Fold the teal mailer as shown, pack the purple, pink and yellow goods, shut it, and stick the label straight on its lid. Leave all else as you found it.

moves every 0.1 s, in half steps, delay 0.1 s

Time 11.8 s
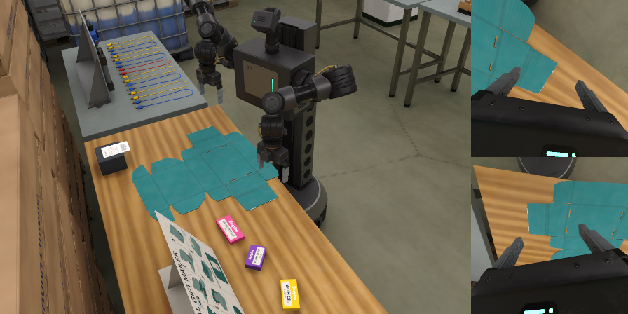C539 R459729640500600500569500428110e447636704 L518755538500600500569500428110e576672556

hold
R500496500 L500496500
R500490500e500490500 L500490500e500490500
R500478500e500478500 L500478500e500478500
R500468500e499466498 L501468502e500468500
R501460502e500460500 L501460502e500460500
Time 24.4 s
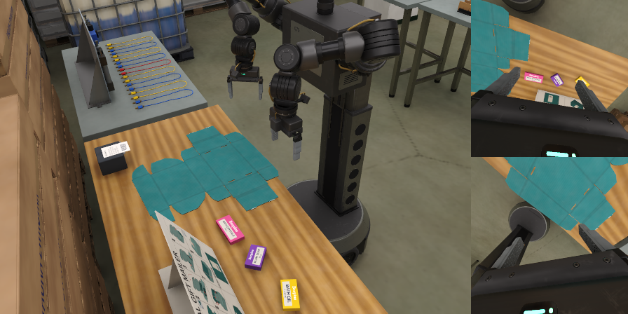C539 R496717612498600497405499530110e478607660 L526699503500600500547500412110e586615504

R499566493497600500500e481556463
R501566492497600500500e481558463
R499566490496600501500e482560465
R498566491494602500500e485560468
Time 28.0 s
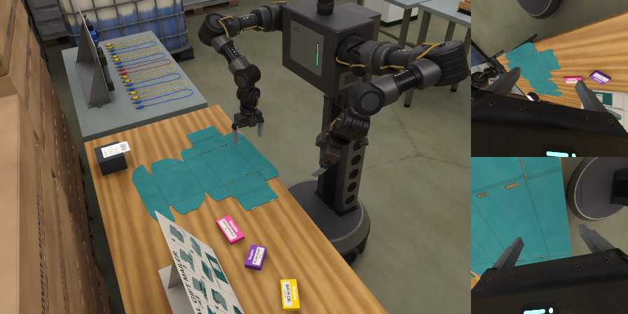C539 R496762606494600497588507547110e468652641 L550710503464582544470535411110e631632499

L493532565514544562500e547596493
L483540560516536561500e532612491
L472556541518520551500e516628488
L459576523520506535500
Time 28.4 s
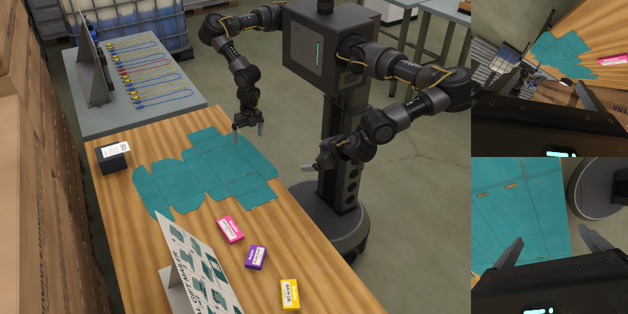C539 R496762606494600497588507547110e468652641 L547720517448553566433522429110e642659497

L446588518521500521500e469640492
L439598527522500513500e448632492
L426596546522504510500e427626495
L416590566519508507500e409616500
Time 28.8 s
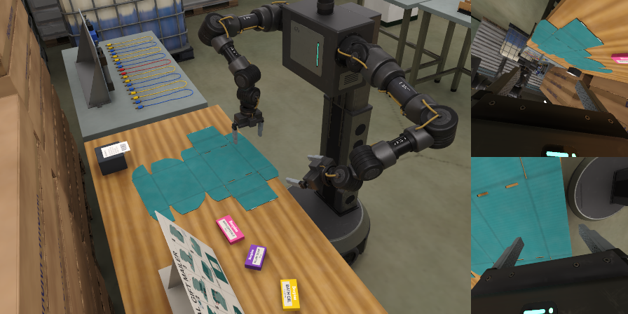C539 R496762606494600497588507547110e468652641 L537737521443537573429523433110e636680496

L410584582515514505500e393602506
L406574593510520505500e376586511
L405566605505526503500e363572517
L406556612501528502500e357554522
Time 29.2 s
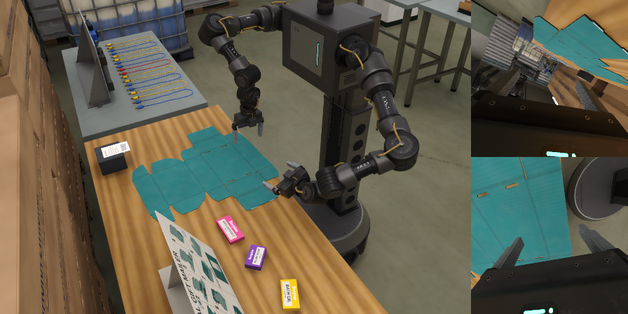C539 R496762606493600497588507547110e468652641 L518754539451526583421527445110e614703497

L412546615497530503500e352536526
L421536613493534504500e353516533
L427530607486536505500e353500539
L434524601480536504500e355486545
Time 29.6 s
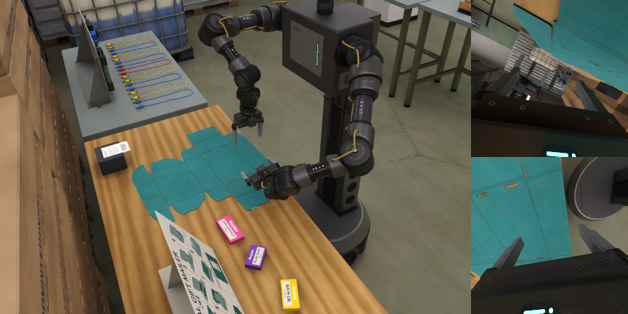C539 R496762606494600497588507547110e468652641 L498764566475529592408522468110e575711505

L440520590478534506500e365474550
L447516579476534506500
L452512566471534507500
L454506554470532508500
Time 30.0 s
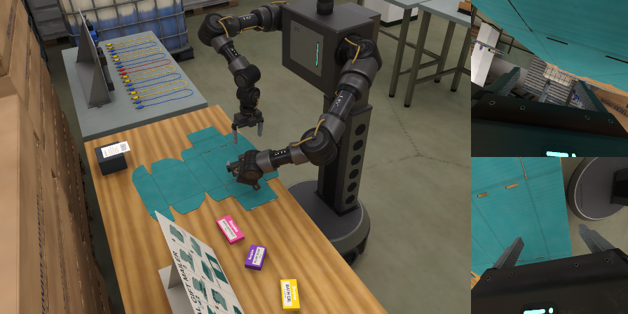C539 R496762606494600497588507547110e468652641 L487767583496544590402514489110e548704517

L458502540468530509500
L459498529468530509500
L461496519468526509500
L460492512470524511500
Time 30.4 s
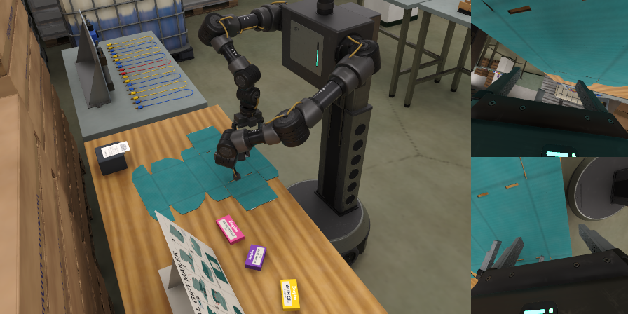C539 R496762606494600497588507547110e468652641 L478767589510562577401507507110e529692530

L463490506470522511500
L463486500472520511500
L468484497474516510500
L469482495477514510500
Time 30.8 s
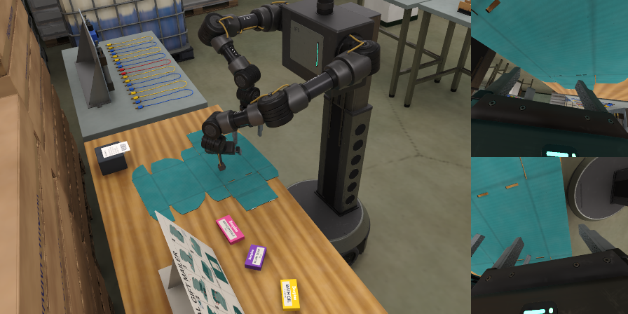C539 R496762606494600497588507547110e468652641 L472765590515576564402503519110e521684540

L472484495480512507500
L478486496484510506500
L483488496487508506500
L488490495490506504500
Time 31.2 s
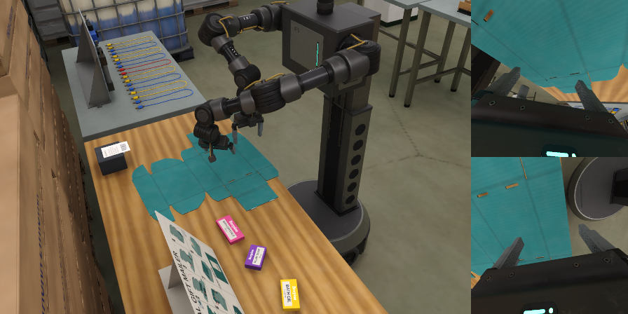C539 R496762606494600497588507547110e468652641 L466762589515584551404500527110e516677548

L493494498494502502500
hold
L500500500
hold
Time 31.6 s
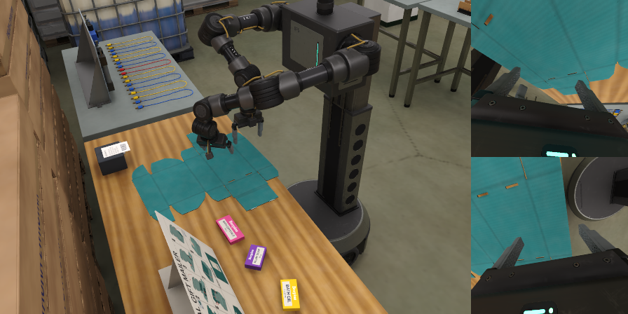C539 R496762606494600497588507547110e468652641 L465761588514587548404500529110e515675550

hold
R498516501 L500530500500502500470
R497532500 L500560500
R497540500499500498500e491546505 L498578501e495550537
R496540498e485556513 L497576500
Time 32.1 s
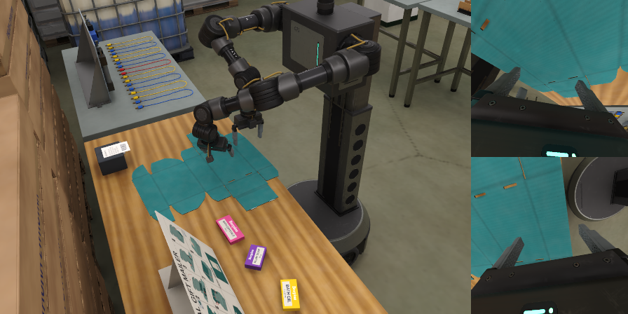C539 R496765606494600497588507547110e468655641 L465767588515586548405500530107e514679553

R496538501 L500556500
R497534500498500501500 L501538502
R500520500 L499528498
R503508500 L503528500
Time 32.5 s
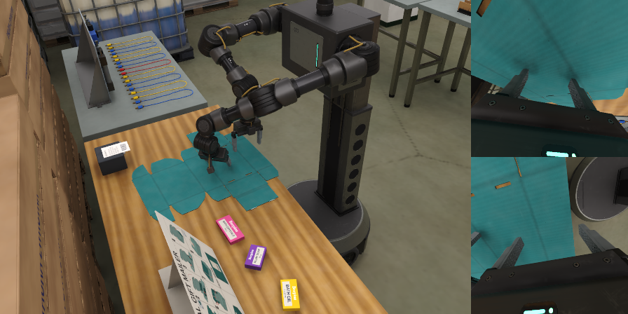C539 R494773606494600496588507547110e466665642 L464779588515586548405500530080e514688559

L500526500
hold
hold
hold
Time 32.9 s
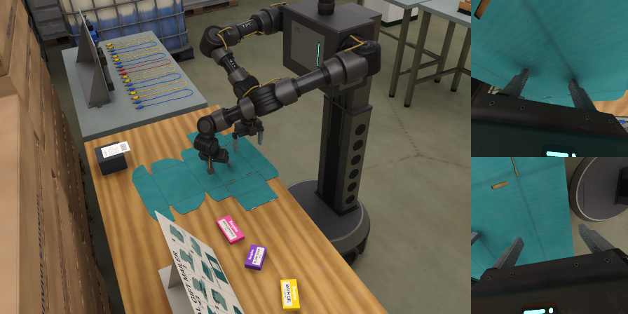C539 R495774606493600496588508547110e466666642 L464779588515586548405500530080e514689561

L503526500497500500500
hold
hold
hold
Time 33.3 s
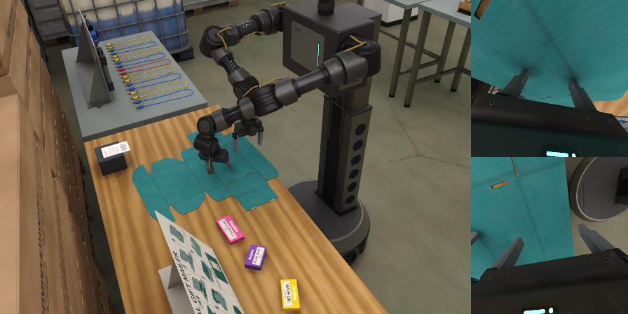C539 R495774606493600496588508547110e466666642 L464779588515586548405500530080e514689561

hold
R492502497
hold
hold
hold
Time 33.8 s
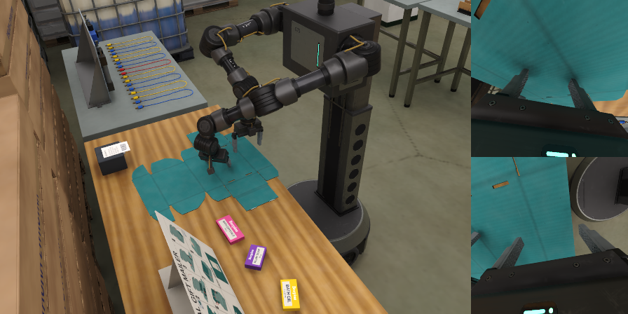C539 R495774606494600496588508547110e466666642 L464779588515586548405500530080e514689561

R496516498
R496530498
R495536497
R493530495
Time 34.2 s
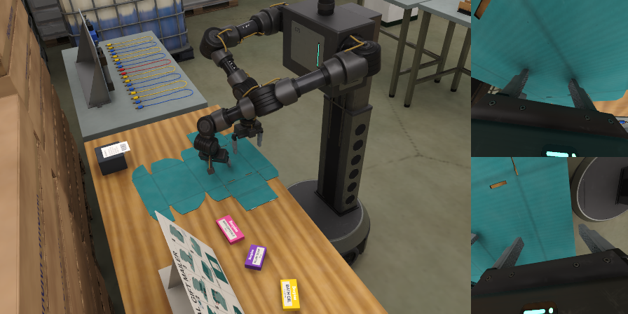C539 R495778606494600496588508547110e466670642 L464779588515586548405500530080e514689561

R485518492
R479508489e494514511
R481502490e494512511
R484502490e494512511
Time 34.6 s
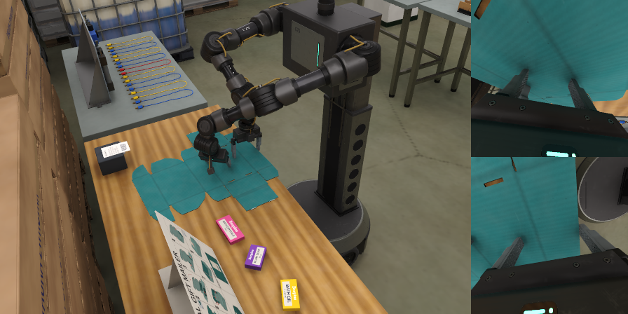C539 R493781605494600497588506547110e466673643 L464779588515586548405500530080e514689562

R485500492
R485498492
R485494492
R485492492
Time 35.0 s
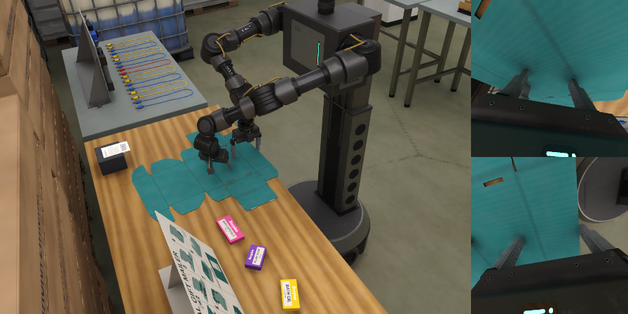C539 R493781605495600497588506547110e465674644 L464779588515587548405500530080e514689562

R485490492
R485488492
R484486490
R484486490
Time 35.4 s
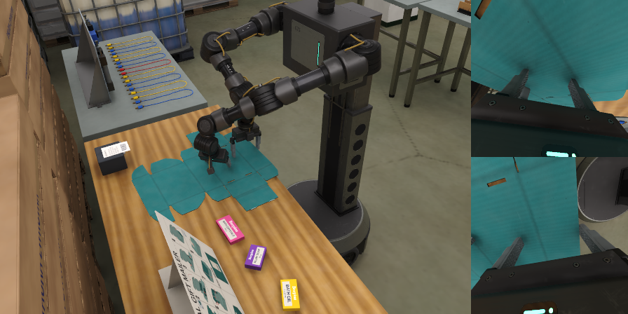C539 R493778605495600497588506547110e465672645 L464779588515587548405500530080e514689562

R481484490
R479480489
R477478489
R477478489
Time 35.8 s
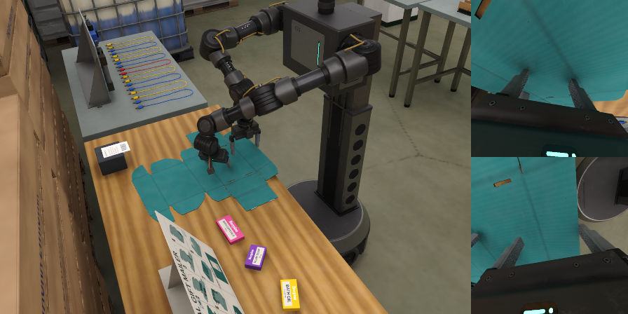C539 R492775604495600497588506547110e464669645 L464779588514587548404499530079e514689562

R474478486
R471476485495502504500 L503526503
R467472484488502511500
R466470482476502518486
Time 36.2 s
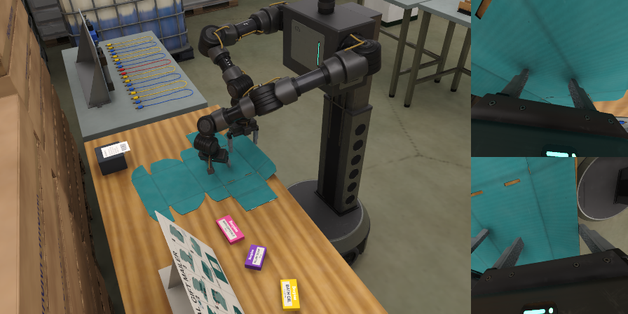C539 R490770604495600497588506547110e464666646 L464779588514587548404500530079e514689562

R470472487469502522500e486476523
R476480491468504521464e487486522
R483488496469504519500e489500515
R486496496469504516460e489512518
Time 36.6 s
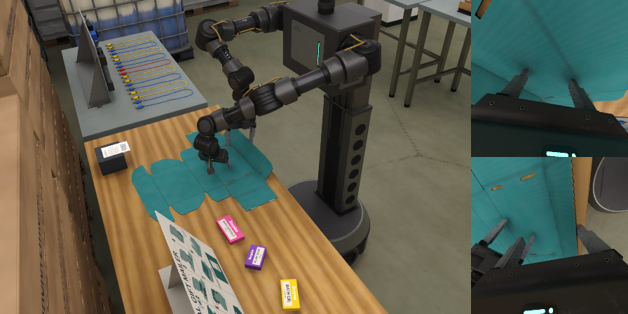C539 R486764602482596477587526542087e460662651 L464779588515587548404500530079e514689562

R485506495473504508472
R481514493479502497468
R472518487
R467520484
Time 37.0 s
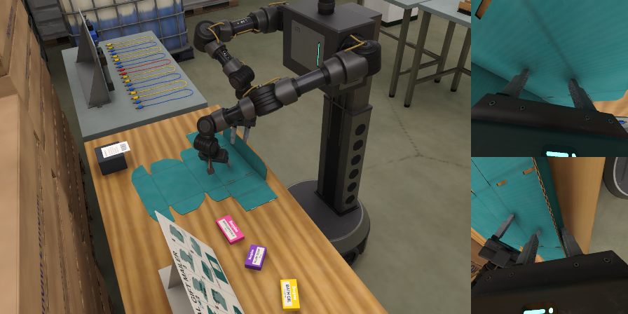C539 R484765601479590462586536535034e456667659 L464779588515587548404500530079e514689562

R460522479498502501500
R453522474
R452530476
R459534480
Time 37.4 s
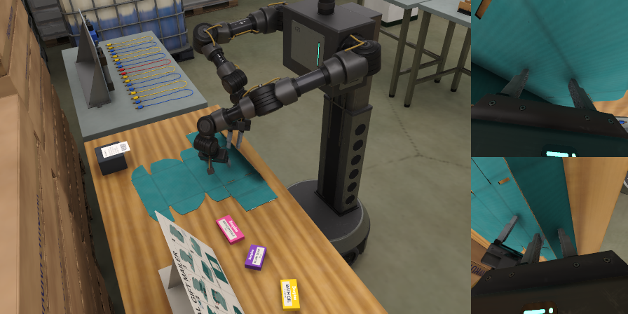C539 R478768597478590461587536535035e455671661 L464779588515587548404500530079e514689562

R472526487
hold
hold
R483514493
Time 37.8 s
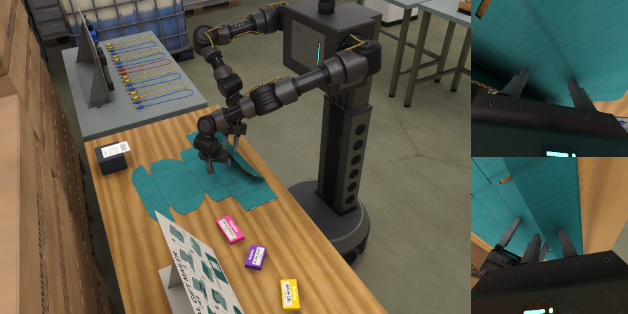C539 R475771596479590461587535535035e455672662 L464779588514587547404500530079e514689562

hold
hold
hold
hold
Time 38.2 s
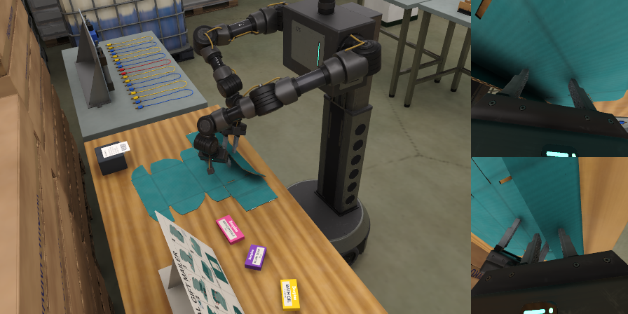C539 R475771596479590461587535535035e455673662 L464779588514587548404500530079e514689562

hold
hold
hold
hold
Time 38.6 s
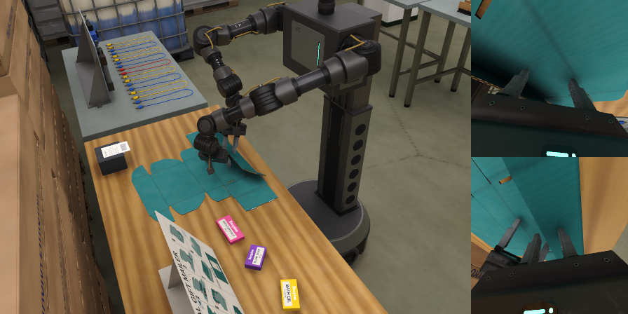C539 R475771596479590461587535535035e455673662 L464779588514587548404500530079e514689562

hold
hold
hold
R503484503504500505500e508474479
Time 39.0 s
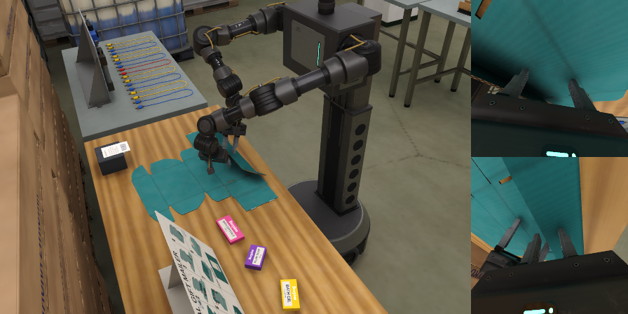C539 R475771596479590461587535535035e455673662 L464779588514587548404500530079e514689562

R519458510509500508500e520444456
R534434515518498508500e529424440
R538428522525494507466e538418434
R534450545528474507500e523434466
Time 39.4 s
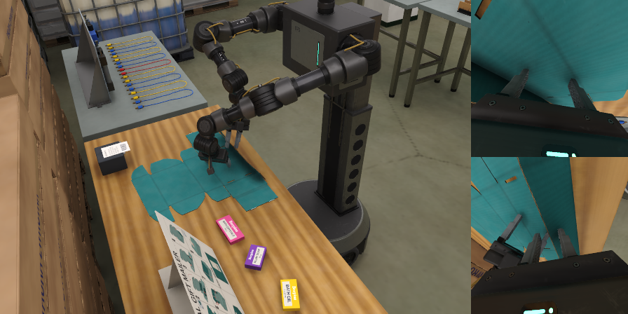C539 R479764598476591467585536538034e458664655 L464779588515586548404500530079e514689562

R527480567524454506500
R520500583522442504500
R516504585523438501500
R505512581524438503500
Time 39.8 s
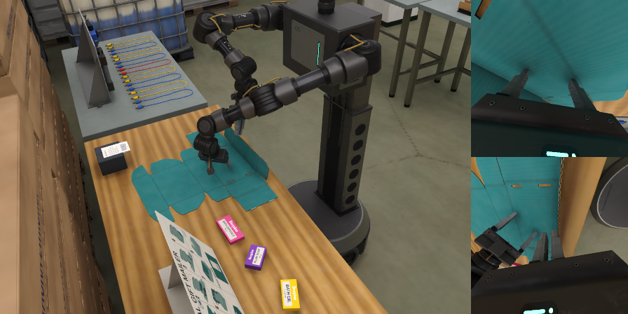C539 R486757610479595477569531565000e459654654 L464779588515586548404500530079e514689562

R493522580524438503500
R486526581521438503500
R485526583521440503500
R485526583521440503500e478528557
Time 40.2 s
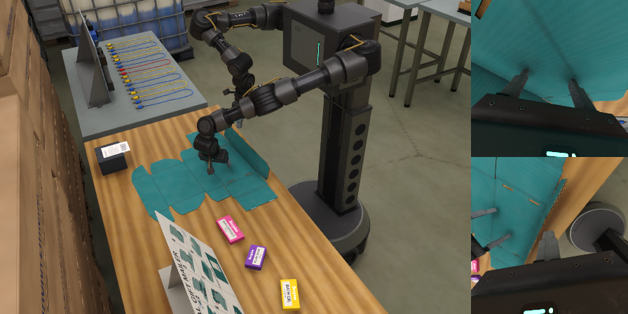C539 R486761630486598486527518595000e453656668 L464779588515586548404500530079e514689562

R485526577521442503500e481532554
R487518549514462501500e488522537
hold
hold
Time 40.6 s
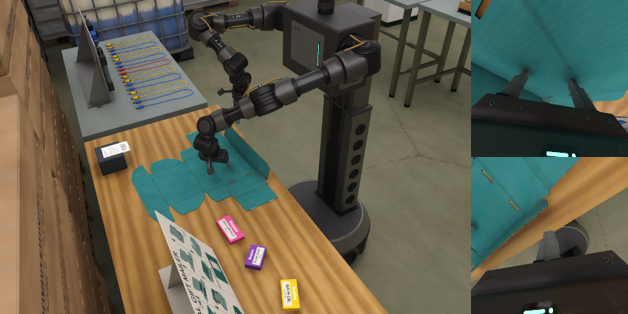C539 R485764643488599493495507600000e451661676 L464779588515587548404500530079e514689562

R497502497
hold
R486520493497500505500
R467550484492500515500e497564505
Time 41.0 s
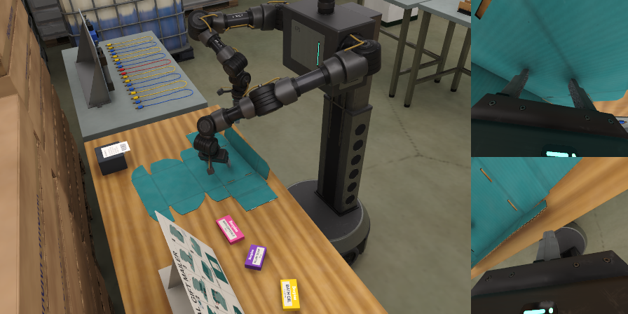C539 R485764643488599493494506600000e451661676 L464779588515586548404500530079e514689562

R452564476490500522500e500584506
R448554474489500523500
R448530474490500519500
R445504474494500511500
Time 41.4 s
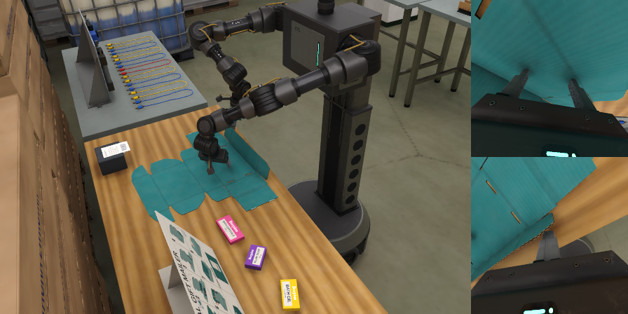C539 R476775639474595486493512599000e451675677 L464779588515586548404500530079e514689562

R447490467498500501500
R448490456502500496500
R458494441506500489500
R475500429511500479500
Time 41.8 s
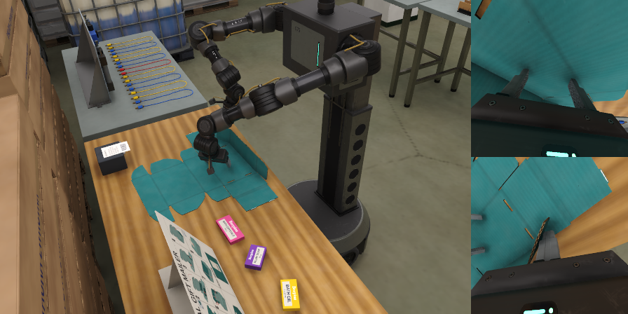C539 R466774632473595486493513599000e450672678 L464779588515587548404500530079e514689562

R495504425514500474500e513490446
R513506430512502474500e520498437
R531508435510502478500
R541512456511500482500
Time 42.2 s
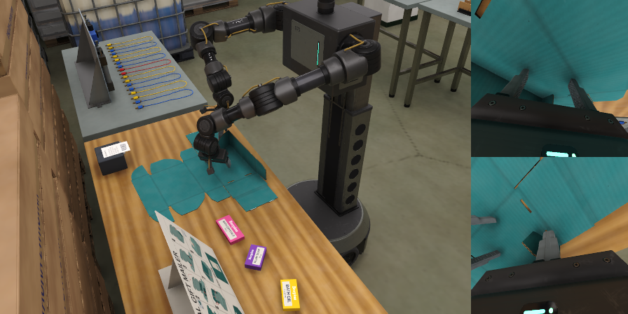C539 R465774619488599493494506600000e453671669 L464779588515587548404500530080e514689562

R544512474506500489500
R543514489
R532512494
hold
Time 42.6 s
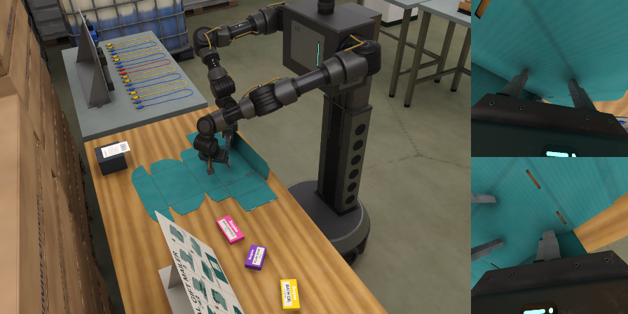C539 R476776612496600498495502600000e457674660 L464779588515587548404500530080e514689562

R502504499
hold
hold
hold
